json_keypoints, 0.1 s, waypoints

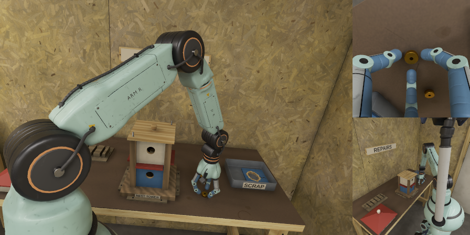R 334 -376 30, 0 0 -100, 80 61 0, 36, tips 0 -26 146, 23 13 147, -22 13 146. Base. Camera -339 -224 610, 93 -1 -37, 3 -100 9
{"arm": {"points": [333.9, -375.4, 149.5, 312.0, -392.5, 29.5, 356.5, -358.7, 29.6], "thumb": [0.0, -25.9, 146.3], "index": [22.6, 13.0, 146.8], "middle": [-22.1, 13.3, 146.2]}, "base": [0.0, 0.0, 0.000]}

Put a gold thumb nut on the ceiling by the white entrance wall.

{"arm": {"points": [334.7, -376.3, 142.4, 312.2, -393.0, 22.3, 357.3, -358.7, 22.4], "thumb": [0.0, -26.0, 146.3], "index": [22.6, 13.7, 146.9], "middle": [-22.8, 13.8, 146.4]}, "base": [0.1, -0.1, 0.000]}
